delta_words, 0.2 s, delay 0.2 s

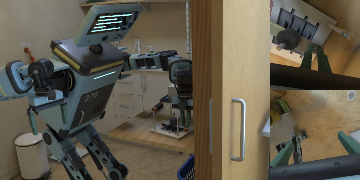R -333 370 973, 0 100 0, -70 0 -71, 110. L 193 492 1212, 0 100 1, 88 1 -48, 14. Base. Camera 542, -2 26 97, 100 7 0

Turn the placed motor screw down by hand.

R right 0 L right 0 ccw 53 B500500500
